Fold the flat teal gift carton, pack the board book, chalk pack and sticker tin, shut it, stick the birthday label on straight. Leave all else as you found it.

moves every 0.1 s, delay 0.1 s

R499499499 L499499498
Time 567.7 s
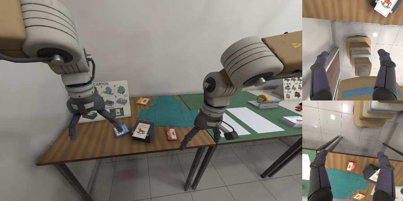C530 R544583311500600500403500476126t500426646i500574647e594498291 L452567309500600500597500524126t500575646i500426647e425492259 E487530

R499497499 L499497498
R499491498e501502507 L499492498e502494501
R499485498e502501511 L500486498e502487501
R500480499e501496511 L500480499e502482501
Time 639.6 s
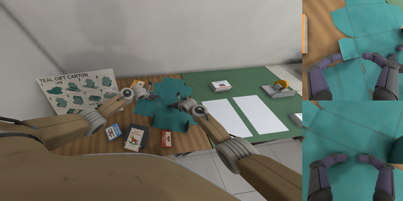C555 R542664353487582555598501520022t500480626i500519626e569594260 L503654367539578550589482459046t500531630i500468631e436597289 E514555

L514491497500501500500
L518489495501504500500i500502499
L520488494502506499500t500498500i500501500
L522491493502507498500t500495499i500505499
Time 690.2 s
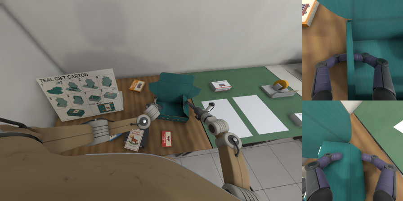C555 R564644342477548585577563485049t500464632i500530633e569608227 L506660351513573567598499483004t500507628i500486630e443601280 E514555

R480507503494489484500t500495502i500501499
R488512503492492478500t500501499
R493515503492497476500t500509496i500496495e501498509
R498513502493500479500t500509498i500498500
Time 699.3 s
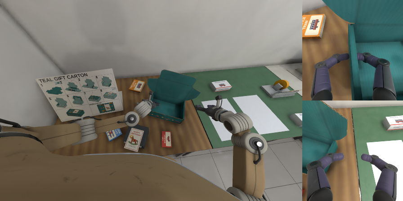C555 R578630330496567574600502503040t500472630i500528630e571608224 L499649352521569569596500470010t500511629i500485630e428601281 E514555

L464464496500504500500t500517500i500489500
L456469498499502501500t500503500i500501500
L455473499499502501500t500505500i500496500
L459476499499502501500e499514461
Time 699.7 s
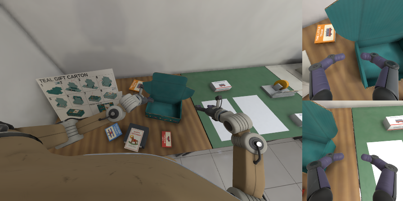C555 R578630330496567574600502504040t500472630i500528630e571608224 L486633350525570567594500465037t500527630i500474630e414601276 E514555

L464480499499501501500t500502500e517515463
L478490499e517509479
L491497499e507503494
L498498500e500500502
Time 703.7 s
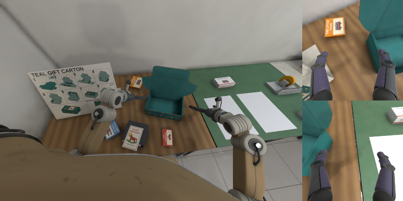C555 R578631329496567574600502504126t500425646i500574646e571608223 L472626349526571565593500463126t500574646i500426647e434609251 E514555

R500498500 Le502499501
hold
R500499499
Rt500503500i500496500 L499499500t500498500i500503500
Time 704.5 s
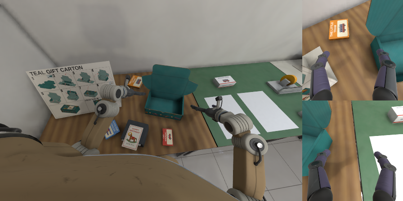C555 R578630329496567574600502503112t500435647i500564647e571608224 L469622356520572566595503468125t500572647i500430648e431608262 E514555

Rt500506500i500488500 L486479547500493508500t500497500i500501500
Rt500506500i500489500 L491485548501496509500t500493502i500511502
Rt500506500i500489500 L501493549502500508500t500505497i500491496
Rt500507500i500488500 L509502549502504506500t500496500i500505500
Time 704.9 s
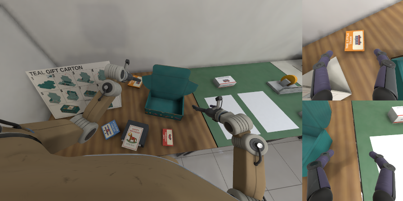C555 R578630329496567574600502503090t500444647i500551647e571608223 L462614377504574567596515478111t500565648i500438650e428599285 E514555

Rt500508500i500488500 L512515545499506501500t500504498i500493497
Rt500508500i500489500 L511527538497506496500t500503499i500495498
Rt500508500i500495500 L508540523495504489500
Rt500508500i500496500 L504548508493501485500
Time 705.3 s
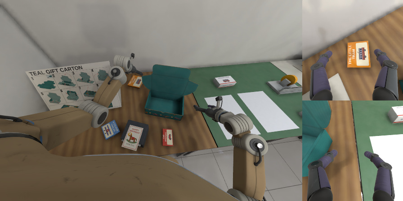C555 R577630329496567574600502503068t500453647i500537647e571608223 L465620397506575566595517472115t500566647i500436648e440590296 E514555

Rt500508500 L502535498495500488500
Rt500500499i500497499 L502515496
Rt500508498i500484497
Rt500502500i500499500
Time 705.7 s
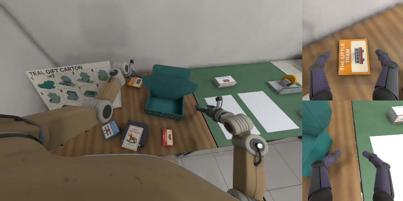C555 R577630329496567574600502503056t500461646i500534647e571608222 L466635399517578560596501471119t500568646i500433647e444588297 E514555

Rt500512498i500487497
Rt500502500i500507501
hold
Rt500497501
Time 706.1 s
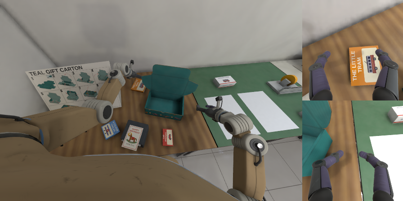C555 R577630329496567574600502503038t500469645i500524645e571608223 L467635399518578560596501471119t500568646i500433647e444589297 E514555

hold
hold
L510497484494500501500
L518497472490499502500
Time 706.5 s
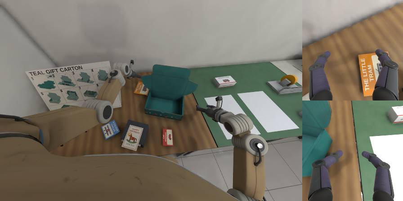C555 R577630329496567574600502503049t500466646i500532646e571608223 L467635399518578560596501471119t500568646i500433647e444589296 E514555

L514497478493499502500
L505498491497500501500
L501499498
L500499499
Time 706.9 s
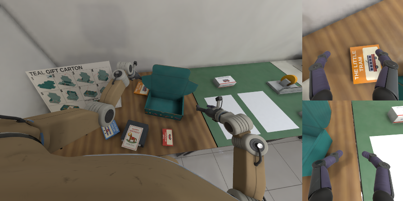C555 R577630329496567574600502503049t500466646i500532646e571608223 L472634392516583553596500472119t500568646i500433647e447590294 E514555

L500501495501500499500t500505500i500495500
L503513478510502497500e493525468
L507524462517503495500i500496500e489540442
L513521467514503495500e495527453
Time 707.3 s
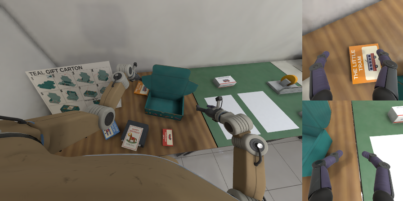C555 R577631329496567574600502503049t500466646i500532646e571608222 L472637388518580557596500471126t500572646i500428647e446595288 E514555

L518514482t500498500i500501500
L514513495t500498500i500502500
L507515497t500495500i500505500
L500508498t500495500i500505500
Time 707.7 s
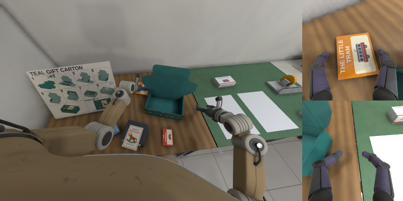C555 R578631329496567574600502503049t500466646i500532646e571608223 L479645380522572565595499468126t500572646i500429647e446602277 E514555

L499501498501500500500i500505500
Lt500499500i500501500
Lt500494502i500511503
Lt500499500i500501500
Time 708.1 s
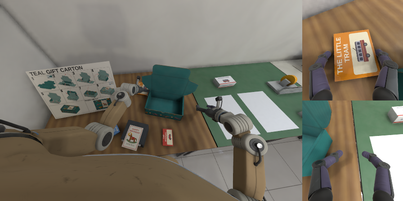C555 R578631329496567574600502503049t500466646i500532646e571608223 L479647380522572566595500468116t500567646i500434647e446602276 E514555

Lt500494501i500512502
L499499499t500486502i500524502
Lt500484502i500526501
Lt500477501i500536498
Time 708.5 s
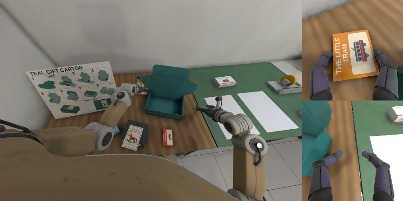C555 R577631329496567574600502503049t500466646i500532646e571608223 L479647380522572566595500468103t500561648i500442648e446602276 E514555

Lt500472500i500543496
Lt500472499i500544494
Lt500471499i500545494
Lt500471499
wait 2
L494493497500499499500
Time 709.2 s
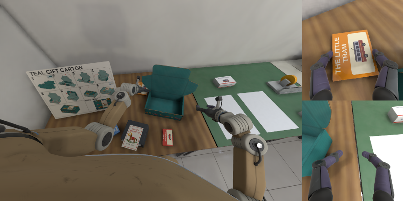C555 R577631329496567574600502503049t500466646i500532646e571608223 L479647380522572566595500468099t500558647i500443648e445602276 E514555

L488488493500498499500
L480484481
L474483465
L478483454500500500500
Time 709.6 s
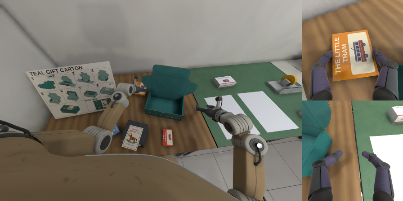C555 R577631329496567574600502503049t500466646i500532646e571608223 L474644376522572566595499470099t500558647i500443648e443604271 E514555

L485482449
L495475454499500501500e481507469
L503468460e467504490
L513465467498500500500e449498520
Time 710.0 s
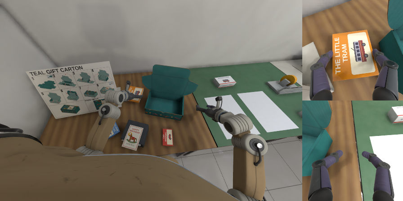C555 R578630329496567574600502504049t500466646i500532646e571608223 L468635356521572566595500470099t500558647i500443648e437608254 E514555

L521466472498501500500e433484556
L531477476497501500500e443470577
L540488479497500501500e478467574
L549493483497500501500e516475556
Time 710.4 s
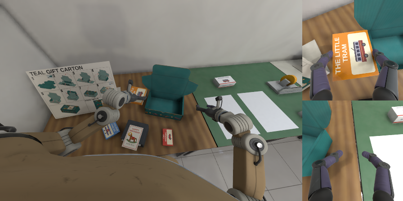C555 R578630329496567574600502503049t500466646i500532646e572608223 L477623344521573564595499469099t500558647i500443648e412602273 E514555

L555494483e539485539
L558495483498501500500e550493523
L556495484498500500500
L540495489498500500500
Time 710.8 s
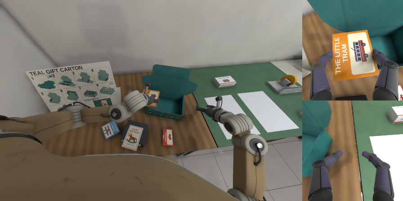C555 R578630329496567574600502503049t500466646i500532646e571608223 L498621337520575563595500470099t500558647i500443648e423592294 E514555

L517497494
L502498498
hold
hold
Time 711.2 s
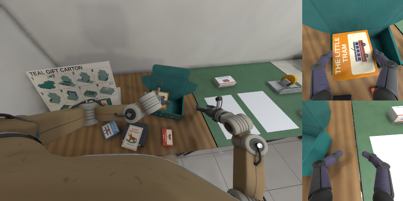C555 R577630329496567574600502503049t500466646i500532646e571608223 L509621335519577561595500470099t500558647i500443648e433591296 E514555

hold
hold
L499499500
hold
hold
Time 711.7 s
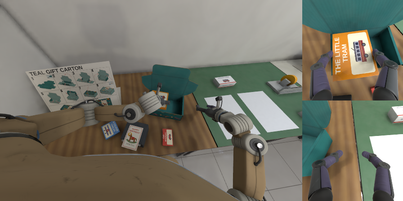C555 R577630329496567574600502503049t500466646i500532646e571608223 L509621335520577561595500470099t500558647i500443648e433592295 E514555

L511511505499499500500
L521526510499498500500
L517539507499498500500
L507544502
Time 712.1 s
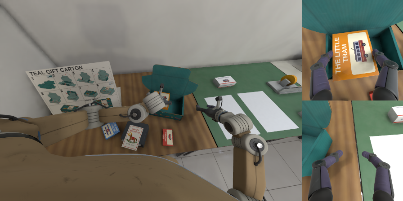C555 R578630329496567574600502503049t500466646i500532646e571608223 L513627338518578560596500471099t500558647i500443648e438594292 E514555

L500538498
L498526498
L499517498
L499511499t500479501i500535498
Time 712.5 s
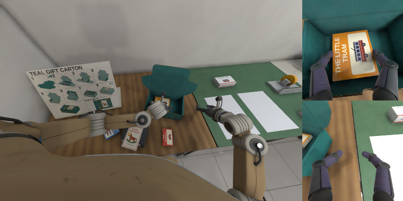C555 R577630329496567574600502503049t500466646i500532646e571608223 L515643338518578560596500472099t500558647i500443648e440598286 E514555

L499505499t500493501i500512501
L499501499t500501500i500499500
Lt500502500i500498500
hold
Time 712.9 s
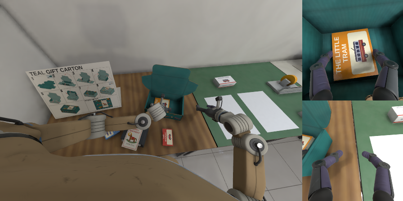C555 R577630329496567574600502503049t500466646i500532646e571608223 L515646338518578560596499472102t500560647i500442648e440598285 E514555

hold
Lt500499500
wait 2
R499496499 L499496499
R499489499e500491501 L499489499i500501501e500490502
R499481500e500482501 L499481500e500481501
